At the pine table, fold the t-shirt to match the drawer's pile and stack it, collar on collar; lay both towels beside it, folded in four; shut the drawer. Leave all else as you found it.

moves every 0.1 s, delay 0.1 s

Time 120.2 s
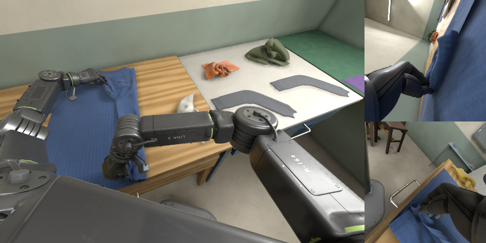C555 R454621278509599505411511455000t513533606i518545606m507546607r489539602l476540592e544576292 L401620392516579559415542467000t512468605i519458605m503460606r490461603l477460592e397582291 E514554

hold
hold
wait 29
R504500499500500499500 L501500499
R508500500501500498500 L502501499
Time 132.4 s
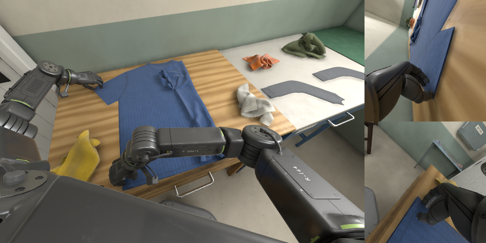C555 R457624275500600500405500468019t512523604i517555605m503554605r490554602l477556592e552589288 L393624387488590541409506460017t512476604i517445605m503447605r489444602l477444592e393576291 E514554

R503501500m500495500r500495500l500494500 L504500499t500496500i500504500m500505500r500504500l500505500
R503501501t500503500i500495500m500495500r500495500l500494500 L504500500t501496500i500504500m500505500r500504500l500505500
R503501501t500504500i500495500m500495500r500495500l500494500 Lt501495500i500505500m500505500r500504500l500505500
R503501501t500504500i500495500m500495500r500495500l500494500 L503501500t501495500i501505500m500505500r500504500l500505500
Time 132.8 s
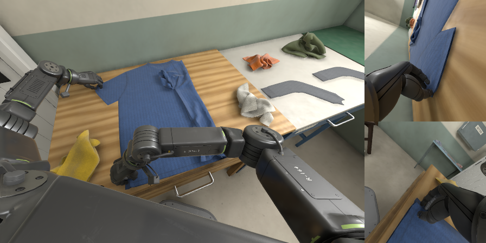C555 R458624275500600500405500468010t512527604i517550605m503549605r490548602l477549592e553589288 L394624387488590541409506460009t512472604i517449605m503452605r489449602l476449592e393576290 E514554

R503501500t500504500i500495500m500495500r500494500l500494500 L503501500t500495500i501505500m500505500r500504500l500505500
Rt500504500i500495500m500494500r500494500l501494499 Lt500495500i500506500m500505500r500505500l501505500
Rt500505500i500494499m500494499r500494500 Lt500495500i500506500m500505500r500505500l501505500
Rt500505500i500494499m500494500 Lt500494500i500507499m500504500r500505500l501505500
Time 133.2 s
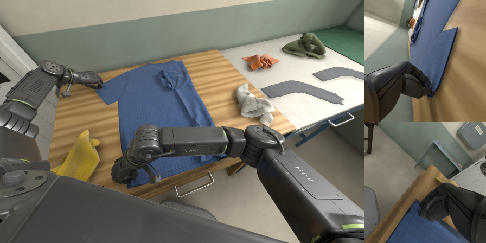C555 R458624276500600500405500468002t513530605i517545606m503544606r489542603l476542592e553589288 L394623388488590541409507460000t512467605i518454606m503458606r489454602l476456592e393576291 E514554

R501502500t500503499i500497499m500498499 Lt500494500i500507498r500505500l500503500
Rt501516494i499491496m501494497 Lt501491497m500503498r500505500
Rt503529487i498485493m501491495 Lt502478491i499513494m501507496
Rt505537480i498481490m501488494 Lt504466483i498519491m502510494
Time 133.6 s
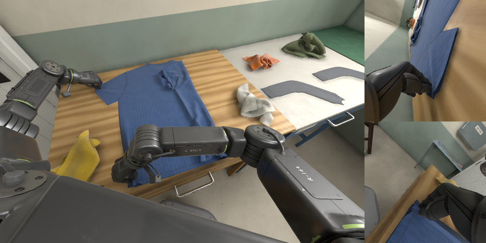C555 R458624276500600500405500468000t513530605i517542605m503542606r489538603l477539591e553589288 L395624388488590541409507460000t512464606i518458606m503460606r489460602l477460592e393576291 E514554

Lt505464480i496521489m502511494
Li496518490m502510494
R501501499 L502499499i497518490
R502500500 L507494501500500501500t506472483
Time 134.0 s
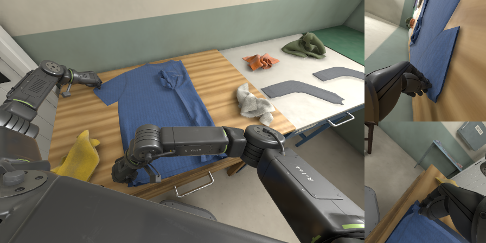C555 R459624276500600500405500468000t513532605i518543606m503541606r489538603l477539591e553589288 L395624388488590541409506460000t511455603i518460605m503461606r489462602l477460592e393576291 E514554

R503498500 L512488502500499502500
R504496500500499500500 L516482503500499502500
R505495500 L518479503500499502500i497519490
R505494499 L518479503500499502500
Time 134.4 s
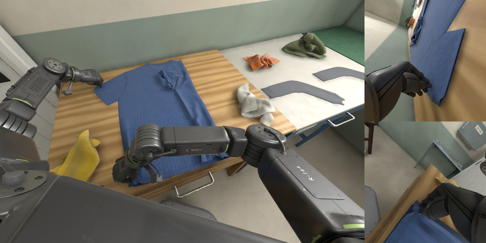C555 R460623276500600500405500468000t513533605i518543606m503541606r489538603l477539591e554588287 L398621388487590541409505459000t511454602i518460605m503461606r489462602l477460592e393575290 E514554

R505494500500499500500 L519480503500499502500
R504494500500498500500 L518480503500499502500t501508502i499499500m501497500r500496500l500498500
R504494500 L518480504499499502500t501509503i500499499l500496500
R504494500 L518480503499499502500m500497500
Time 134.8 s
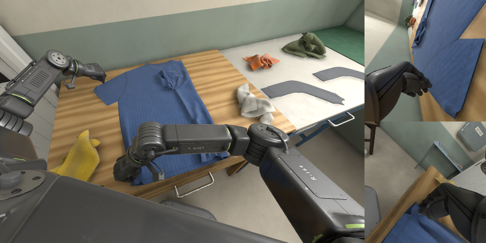C555 R461621276500600500406500467000t513533605i518543606m503541606r489538603l477539591e555588288 L403614390484590541409503458000t511455603i518459605m503461606r489462602l477460592e392573290 E514554

R505494500500499501500 L519482504500499502500t500506502m500499500
R507494501499499502500 L522487504500498502500t499508501i501499500m500499500
R508493501499498503500 L526492505499498503500t499509501i501499501m500499500
R510493502499498503500 L528496506499498503500t499506501i501501501m500500499
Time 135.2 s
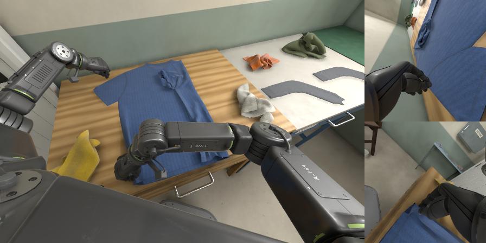C555 R462619277499600500406499465000t513533605i518543606m503541606r489538603l477539591e557587288 L409609391481590539410500457000t512455603i519458604m503459605r489458602l477456592e393571292 E514554

R510493502499498503500 L528497507499497503500t498505501
R510492502498499503500 L529498506499497502500t498504501
R510492502498499504500 L529498506499497502500t498507501i500499500m500499501
R510493501498499504500 L529498506499497502500t497507501i501499500
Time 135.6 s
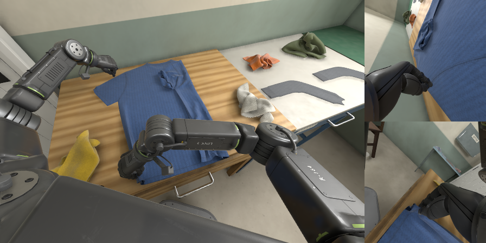C555 R465617277496600498407495463000t513533605i518543606m503541606r489538603l477539591e560587288 L418608393477590537411496454000t512457602i520458605m503460604r489458602l477456592e396572295 E514554

R510493501499498504500 L529499506499497502500t497506501
R510493502499498504500 L529499506499497502500t497504501i501499501
R510492502499498504500 L528498506499498503500t497503501
R510493502498499503500 L528498506499498503500e515499514
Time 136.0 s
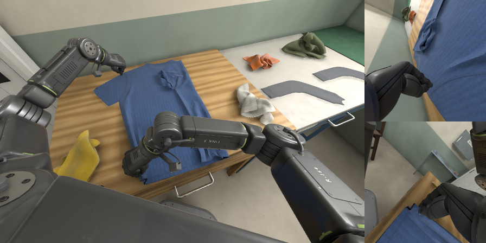C555 R468615278491600496408490462000t513533605i518543606m503541606r489538603l477539591e565588287 L427608396474590535413494451000t512458601i521460605m503460605r489458602l477456592e400573299 E514554

R509493501498499503500 L526498506500498503500i501498501
L518499503
R504498500 L510499501500499501500t496504501
hold
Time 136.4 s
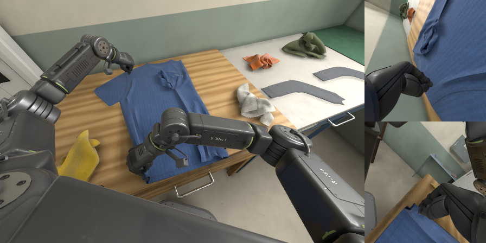C555 R470612279488599494409486461000t513533605i518543606m503541606r489538603l477539591e568588286 L435608398470589534414491449000t512458601i521458605m503460605r489458602l477456592e404573303 E514554

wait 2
Lt496504500
Li501499500
L499499498500500499500i502499500
R498500498501500499500 L489500494498501497500t496509502i502494502m499494502r500496501l499496501
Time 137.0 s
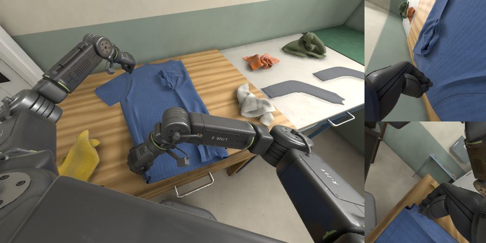C555 R471612279488599494409486461000t513533605i518543606m503541606r489538603l477539591e568588286 L436608398470589533415490449000t512458600i521459605m503460605r489458602l477456592e405573304 E514554

R496502497502501498500 L478502489496502495500t495519503i503485504m499487503r500487501l499489501
R493503496502502496500 L468504486495503493500t495526503i502477503m499482502r500484501l500486500
R493504496502502496500 L464505484494503492500t498521502i500484501m500484500r501488500l501485499
R493504496502502496500 L463506483493503492500t501512500i499491499m501489499r501493499
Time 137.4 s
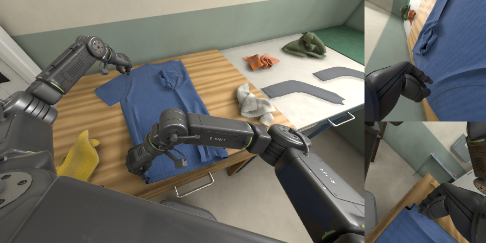C555 R469613279490599496408489461000t513533605i518543606m503541606r489538603l477539591e566587287 L430609396475592531413492451012t508474603i523448608m502449607r489448603l476447593e402572301 E514554

R493504496502502496500 L463505483493503492500t502504500i498493499m501494499r500495499
R493504496502502496500 L464505484493503492500t502501500i498493498l500498500
R493504496502502495500 L463505484493503492500i498497498r500497500
R493503496502501496500 L463506483493503493500t502499501i498500499
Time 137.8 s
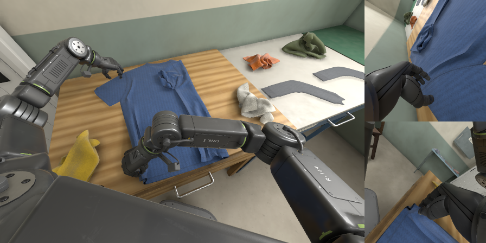C555 R467615278494600498407494463000t513533605i518543606m503541606r489538603l477539591e563586288 L418611390484596524411497454034t509485603i521438607m503438606r489439602l477437592e398572298 E514554

R493503497502502496500 L464506483494503493500i498501499
R495502497 L470508486495502495500
R498501498501501498500 L477510489t501499500
L483511492i499500500
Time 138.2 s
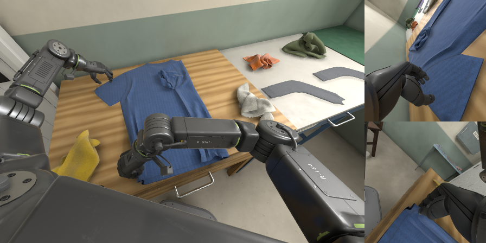C555 R465616277499600500406499465000t513533605i518543606m503541606r489538603l477539591e559585289 L407614386493598518410501457033t511484604i519438606m503438606r490438602l477437592e397572297 E514554

R501500499 L486512493t501499500i499501499
L487513493i499501500
L488513493
L491512495
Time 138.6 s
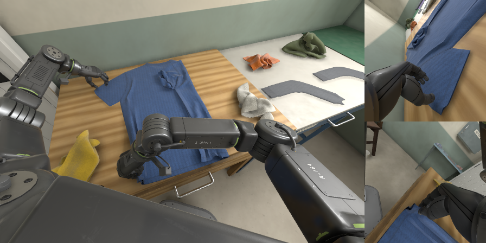C555 R465616277500600500406500465000t513533605i518543606m503541606r489538603l477539591e559585289 L401618383494599516409502458032t512483604i518439605m503438606r490438602l477437592e397573297 E514554

L495510497
L499509498
L501508498
L501506498
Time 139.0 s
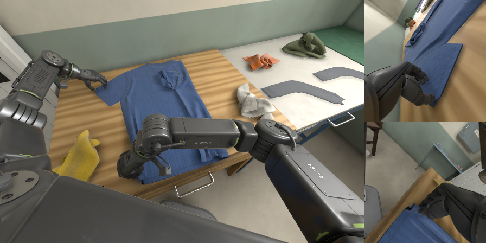C555 R465616277500600500406500465000t513533605i518543606m503541606r489538603l477539591e559585289 L399622383494599516409502458032t512483604i517439606m503438606r490438602l477437592e398574297 E514554

hold
hold
hold
L501501499500500499500t501499501i501503500m500503500r500502500l500502500
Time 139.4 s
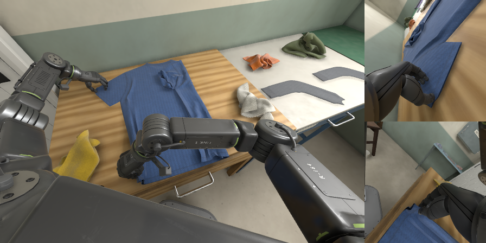C555 R465616277500600500406500465000t513533605i518543606m503541606r489538603l477539591e559585289 L399623383494598516410502457032t512483604i517439606m503438606r490438602l477437592e398574297 E514554

Lt501496501i500506500m500506500r500505500l500505500
L502501499500500499500t501495500
L502501499500500499500t501494500i500507500m500506500r500505500l500505500
L502501499500501498500t501493500i500507500m500506500r500505500l500505500
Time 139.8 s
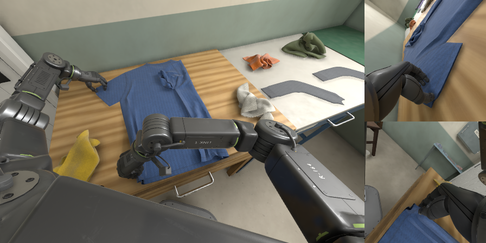C555 R465616278500600500406500465000t513533605i518543606m503541606r489538603l477539591e559585289 L399623383495599516410503457026t512482605i517443606m503443606r490442602l476441592e398574298 E514554

L502501499t501494500i500507500m500506500r500505500l500505500
L502501499499501498500t501494499i500508499m500506499r500505500l501506500
Lt501493499i500508499m500506499r500505500l501506500
L503501499499500498500t501494500i500507500m500506500r500505500l500506500
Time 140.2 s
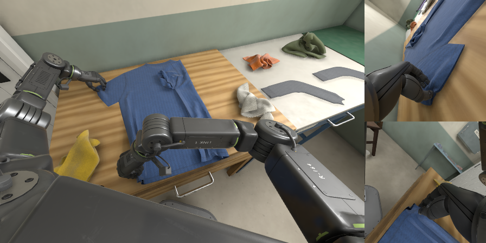C555 R465616278500600500406500465000t513533605i518543606m503541606r489538603l477539591e559585289 L399623383497599516409505458011t512475605i517451606m503451605r490448602l477448592e399574298 E514554

L502501499500500498500i500506500m500505500r500505500l500505500
L502501499t501496500i500507499m500505500r500505500l500505500
L502501499500500499500t501494500i500507498m500506500r500505500l500506500
L502501499500500499500t501494500m500505500r500505500l500506500
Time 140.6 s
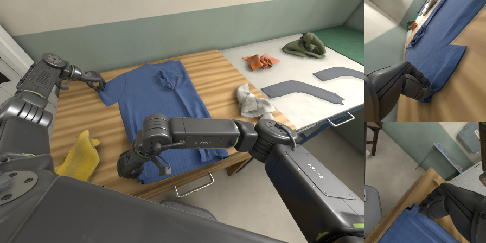C555 R465616278500600500406500465000t513533605i518543606m503541606r489538603l477539591e559585289 L400623383499599516409506458001t512471605i518457606m503457605r490455602l477454592e400574299 E514554

Lt501496499i500502499m500501499r500507500l500505500
Lt502482494i499510496m501505497
Lt504470486i498516492m501509495
Lt506463479i497520489m502511494
